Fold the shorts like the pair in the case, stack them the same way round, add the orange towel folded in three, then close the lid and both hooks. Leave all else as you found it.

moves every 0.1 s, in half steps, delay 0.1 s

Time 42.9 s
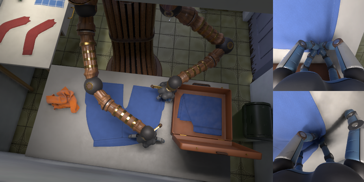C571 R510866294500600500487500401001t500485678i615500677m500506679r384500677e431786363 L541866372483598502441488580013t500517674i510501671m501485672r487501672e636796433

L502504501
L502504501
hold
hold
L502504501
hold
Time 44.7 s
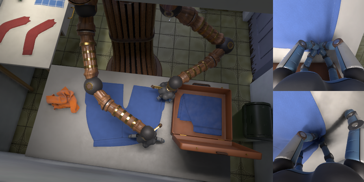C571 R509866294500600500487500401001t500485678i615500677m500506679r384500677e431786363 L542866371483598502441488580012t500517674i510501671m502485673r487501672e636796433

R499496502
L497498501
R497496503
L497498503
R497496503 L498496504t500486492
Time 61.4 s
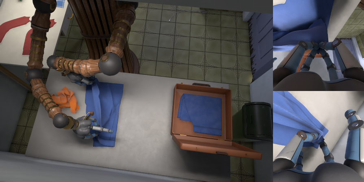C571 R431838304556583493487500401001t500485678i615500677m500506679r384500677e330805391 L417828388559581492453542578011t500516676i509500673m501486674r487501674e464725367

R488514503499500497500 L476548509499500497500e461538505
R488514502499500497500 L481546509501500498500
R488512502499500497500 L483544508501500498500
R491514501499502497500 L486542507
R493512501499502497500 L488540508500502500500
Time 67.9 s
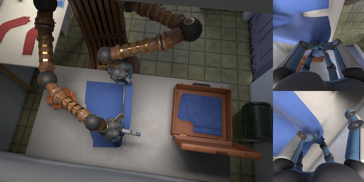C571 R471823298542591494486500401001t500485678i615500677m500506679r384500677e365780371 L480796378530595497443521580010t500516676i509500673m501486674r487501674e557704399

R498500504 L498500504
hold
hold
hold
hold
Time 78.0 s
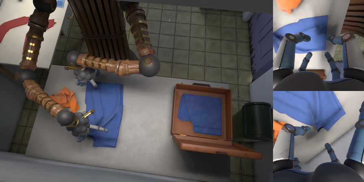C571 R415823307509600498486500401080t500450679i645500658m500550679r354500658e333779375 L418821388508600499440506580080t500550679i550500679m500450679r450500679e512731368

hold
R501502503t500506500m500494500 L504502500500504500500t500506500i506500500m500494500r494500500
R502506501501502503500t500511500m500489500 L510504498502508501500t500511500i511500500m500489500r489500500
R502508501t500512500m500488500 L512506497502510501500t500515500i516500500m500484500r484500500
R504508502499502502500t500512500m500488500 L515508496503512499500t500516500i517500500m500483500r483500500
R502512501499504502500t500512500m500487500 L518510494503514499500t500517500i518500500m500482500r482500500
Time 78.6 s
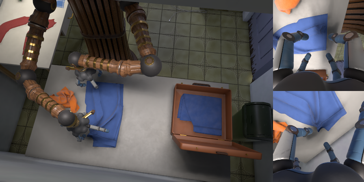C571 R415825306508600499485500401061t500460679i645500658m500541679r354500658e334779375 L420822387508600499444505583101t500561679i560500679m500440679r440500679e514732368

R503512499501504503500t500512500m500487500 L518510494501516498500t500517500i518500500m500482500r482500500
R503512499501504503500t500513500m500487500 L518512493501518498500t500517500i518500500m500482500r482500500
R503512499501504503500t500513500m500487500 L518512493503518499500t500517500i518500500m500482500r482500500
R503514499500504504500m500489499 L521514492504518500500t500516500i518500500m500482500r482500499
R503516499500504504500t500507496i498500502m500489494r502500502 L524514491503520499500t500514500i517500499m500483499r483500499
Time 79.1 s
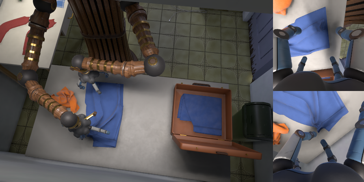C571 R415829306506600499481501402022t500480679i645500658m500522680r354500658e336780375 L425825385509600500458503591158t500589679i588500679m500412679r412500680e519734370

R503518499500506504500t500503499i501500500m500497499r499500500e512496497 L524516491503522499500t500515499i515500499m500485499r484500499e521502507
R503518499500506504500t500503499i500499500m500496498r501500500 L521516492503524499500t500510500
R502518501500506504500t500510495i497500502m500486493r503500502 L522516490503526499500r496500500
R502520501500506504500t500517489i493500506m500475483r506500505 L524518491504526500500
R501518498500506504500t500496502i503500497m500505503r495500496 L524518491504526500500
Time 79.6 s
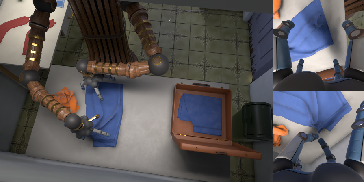C571 R416834305501600500476500403000t500490676i643500661m500509675r359500662e339780375 L431830381510599502480501598196t500609679i609500678m500391678r390500679e524735371

R501518498502506505500t500496502i505500496m500505503r495500495 L523518492503526497500
R503520499502506505500t500496502i503500497m500505503r497500497 L521518492503528497500
R503522499500506504500t500502499i500501500m500498499r501500500 L519518491503530499500e511504505
R502522501500506504500t500508496i497500502m500488493r501500500 L518520493503530499500e509504504
R502520501502506505500t500513493i492500506m500482489r501500501 L518520494505530498500e506506502
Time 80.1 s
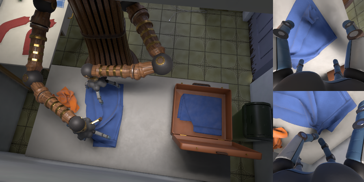C571 R416840304497600502470501404002t500488677i641500662m500511676r364500666e343782374 L437836378512599503507496600196t500609679i609500678m500391678r390500679e528737373

R500520500502506505500t500496502i505500495m500505503r489500490 L516518494505530498500e504504502
R501520498500506504500t500496502i503500497m500505503r490500492 L513518495503530497500
R502522501500506504500t500495503i509500493m500506504r490500491 L511520496503530497500
R502518501500506504500t500499500i504500497m500501500r494500494 L508518497504530500500
R499518502501508507500t500506497i496500503m500492495r498500498 L507518499504530500500
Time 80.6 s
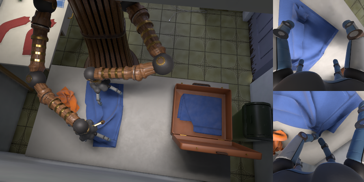C571 R417846303492600504465501406004t500488677i643500660m500511677r360500663e347783374 L441841376515599503535492593196t500609679i609500678m500391678r390500679e529738373

R499518502501506507500t500510495i492500507m500486492r503500502 L506520501503528497500
R501518503500504504500t500508496i492500506r505500504 L502518501503522499500
R499518502499504502500t500504498i493500505m500494497r507500505 L499518502503514499500e490506493
R499518502t500495503i508500493m500507504r490500492 L499518502
R499516502t500497501i510500492m500504502r487500489 L497516501500502500500
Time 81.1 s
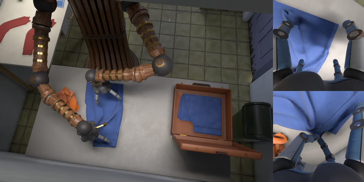C571 R417852303488599505459500409000t500491676i633500668m500507675r369500670e351784374 L443847376517598504556487582196t500609679i609500678m500391678r390500679e528741373

R499516502t500496502i511500491m500506503r489500491 L498514504
R499514502e507498499 L498514504
R501514503r495500496 L499514502
R499512502t500500501m500500501 L499514502
R498512504r495500496 L499514502
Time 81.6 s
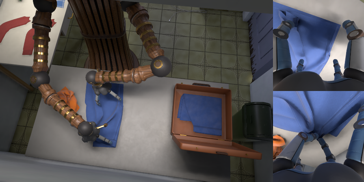C571 R417857303488599505460500409007t500487679i645500658m500513678r359500662e352785374 L443852376517599504556487582196t500609679i609500678m500391678r390500679e527744372

R498510504r496500496 L499512502
R499510502 L499510502
R499510502 L499510502
R499508502 L501510503
R499506502 L501508503
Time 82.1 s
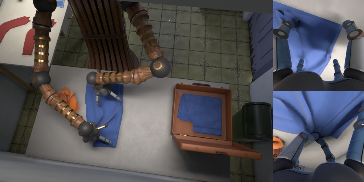C571 R417860303488599505460500409006t500487679i646500658m500513679r354500658e352787375 L443855376517599504556487582196t500609679i609500678m500391678r390500679e527746372

R498506504 L499506502
R498506504 L499506502
R499504502 L499506502
R499502502 L499504502
hold
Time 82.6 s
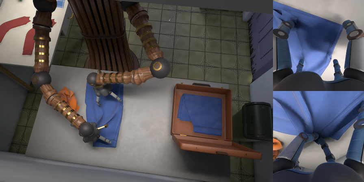C571 R417862303488599505460500409006t500487679i646500658m500513679r354500657e353788375 L443858376517599504556488582196t500609679i609500678m500391678r390500679e527748372

hold
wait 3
L497498501
R497498501
hold
hold
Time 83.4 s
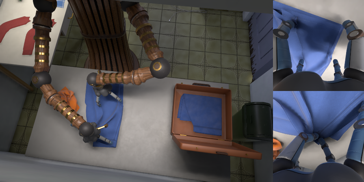C571 R417862303488599505460500409006t500487679i646500658m500513679r354500657e353788375 L443858376517599504556488582196t500609679i609500678m500391678r390500679e526748372

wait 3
L499500502
R498500504 L499502502
R498502504
L499502502
R499500502 L501502503
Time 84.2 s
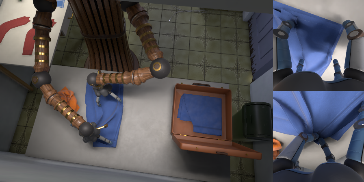C571 R416863303488599505460500409006t500487679i646500658m500513679r354500657e352788375 L443858376517599504556488582196t500609679i609500678m500391678r390500679e526748372

R499502502 L501502503
L499502502
L499502502
R498502504 L499502502
R499502502 L498502504
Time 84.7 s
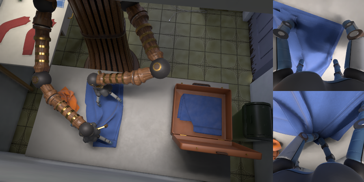C571 R416863303488599505460500409006t500487679i646500658m500513679r354500657e353788375 L443859376517599504556488582196t500609679i609500678m500391678r390500679e526749372

R501502498500498500500 L494502504
R502502496500496500500 L490502502
R502502494500496500500 L488502502
R502500494500496500500 L488502503
R502500494500494500500 L488502503
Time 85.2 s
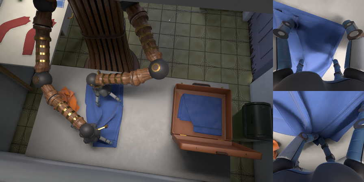C571 R417865301488599505462500407006t500487679i646500658m500513679r354500657e355788375 L441860376517599504556487582196t500609679i609500678m500391678r390500679e524750372

R502500494t500500499 L488500503
R504500495500496500500 L489500504
R504500495498494499500 L489502504
R502502494t500501500i501500499 L489502504
R502502496500496500500 L488502503
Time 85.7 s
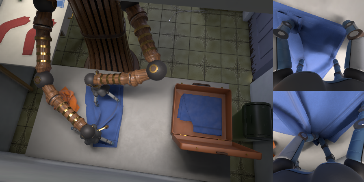C571 R418865299488599504466500406006t500487679i646500658m500512679r354500657e357787374 L438861377517599504556488582196t500609679i609500678m500390678r390500679e522751371

R502500494500496500500 L488504503
R502500494500496500500 L488504503
R502500494500494500500 L490502502m501500501
R504500495m500501500 L490502502i500500501
R504500495499496502500 L488502503
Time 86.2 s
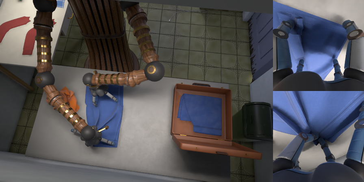C571 R419865298488599504470501404005t500487679i646500657m500512679r354500657e359786374 L435861377516599503556488582196t500609679i609500678m499390679r390500679e519753370

R502500494499496502500 L488502503
R502500494498496499500 L488502503m503499500
R502502494498496499500i499500500 L488502503
Rm501500500
Li501500499m504500499
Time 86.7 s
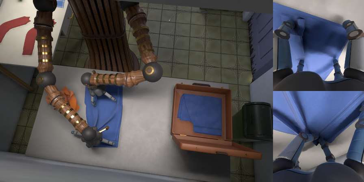C571 R420865296487599504474500403006t500487679i645500657m500513679r354500657e362784373 L432862377516599503556489582196t500609679i609500679m499390679r390500679e517754370

hold
hold
Lm503500500
Ri500500501
R501500498500498500500 L497502503i501501500
R502500494500496500500m500500501 L491502505
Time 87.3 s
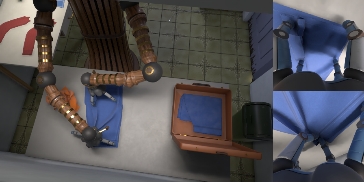C571 R420865296487599504474500403006t500487679i647500657m500513679r354500657e361784373 L432862377516599503556488582196t500609679i610500679m500389678r390500679e517754370

R503500493 L487502505m503501501
R503500493498496499500 L487502505
R503500493497496501500 L487504505
R505500493499496502500m501501500 L487504505i500499500
R505500493500496500500 L487502505
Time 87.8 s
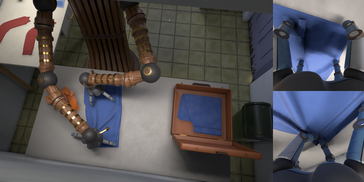C571 R421865293487599503478500402005t500487679i646500658m499512679r354500657e365783372 L429862377516599502556489582196t500609679i610501679m499390679r390500679e514755369

R503502493498496499500 L487504505
R503502493498496499500m502502501 L487504505m504502500
R503500493498496499500 L487504505
R503500493498496499500 L487504505
R505500493499496502500 L485504504
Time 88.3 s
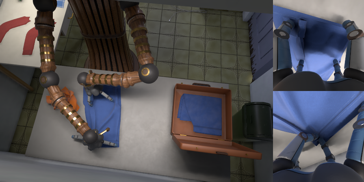C571 R422865291488599503482500402006t500487679i646500658m500512679r354500657e368781372 L426862378516599503556489582196t500609679i609500679m499390678r390500679e511756368

R505500493499496502500 L484504506i502499500
R503500493498496499500t500502499 L486502507
R503500493498496499500m501502501 L486502507m505502501
R503500493 L487504505
R502500494498498499500m500503501 L491504505i503500498
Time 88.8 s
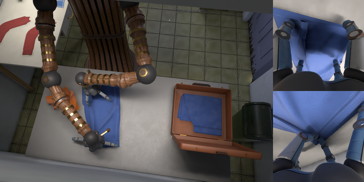C571 R423865289487599502486501401006t500486679i646500658m500512679r354500657e371780371 L422862378516599503556489582196t500609679i608500680m501390678r390500679e509757368

hold
Rt500504498 L498504504i504500498m502502502
Li504500498
Lm501503502
Rm500501501
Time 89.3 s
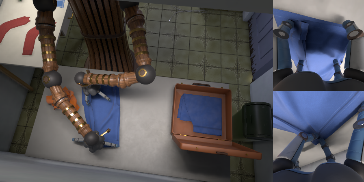C571 R424865288487599502486500401007t500486679i646500658m500514679r354500657e372780371 L422862379515599503556489582196t500609679i611500678m501390679r390500679e508757368

Rt500504498
Li500501500m501502500
Rm500501500 L501502503i500501501
R499496502 L501498503m501502500
R499492502 L501494503i499500501
R497486501t500501499 L498488504i498500501
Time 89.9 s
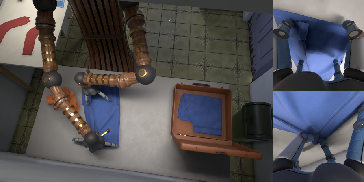C571 R424865288487599502486500401004t500489678i646500658m500513679r354500657e372779371 L422862378516599503556489582196t500609679i612500678m501390679r390500679e508757368

R498482504m500500501 L498484504
R498480504t500499500m500499500 L499480502m500501500
R498478504t500499501 L499478502i499500500m499499500
R498474504t500498501 L499476502
R501472503t500498501 L501474503
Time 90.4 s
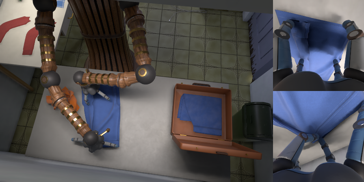C571 R423861288487599501486500401004t500489678i646500658m500513679r354500657e370778371 L422858379516599503556488582196t500609679i610500679m501392679r390500679e508755367

R499468502499500497500 L501472503498500504500e511480500
R497466503500500496500 L501470503498498506500
R493464506501500494500 L504468502499498508500
R493464506499500493500 L507470503499498508500
R491466505499500493500 L509472504499498508500
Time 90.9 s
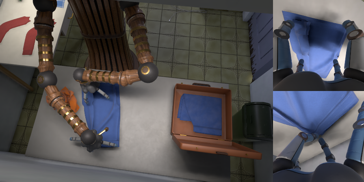C571 R423851288491600501486500401006t500487679i646500658m500513679r354500657e363777370 L422849379512599502556492582196t500609679i610500679m501390679r390500679e514749368

R491466507499500493500 L509472504499498508500
R489466506501500494500e479488498 L512472503499500508500
R489468506501500494500 L512474503499500508500
R489470504501500494500 L511478505499498506500
R491476507500500496500 L508482506498498504500
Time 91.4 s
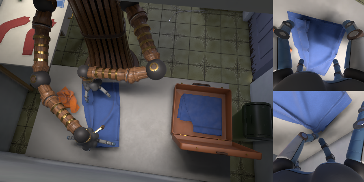C571 R421843289496600500486499401006t500487679i646500658m500513679r354500657e356776370 L425842379504600501556497583196t500609679i610500679m501390679r390500679e522747371

R491480505499500497500 L507484505498500504500
R494486504499500497500 L503486503
R497492503501500498500
R498496504
L500500500500498500500
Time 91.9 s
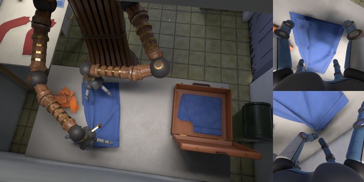C571 R419839290500600499486499401006t500487679i646500658m500513679r354500657e352776370 L426839380502600500555499583196t500609679i610500679m501390679r390500679e526745372

hold
hold
L505502498500502500500
L512508492501504498500e506496502
L519512486502504496500
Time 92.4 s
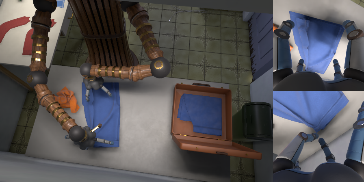C571 R419839290500600499486499401006t500487679i646500658m500513679r354500657e353775370 L427839379502600500555499583196t500609679i610500679m501390679r390500679e527745372

L522516483501504494500
L525518482501504494500
L524520480501504494500
L524522480499506491500
L523524482500506489500
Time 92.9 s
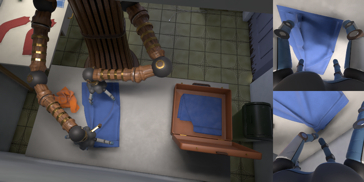C571 R419839290500600499486499401006t500487679i646500658m500513679r354500657e353775370 L434845373507600501559495581196t500609679i610500679m501390679r390500679e528746373

L520524485499506491500
L516524487501506492500
L509526493501506492500
L503526497501506492500e478504491
L502524501
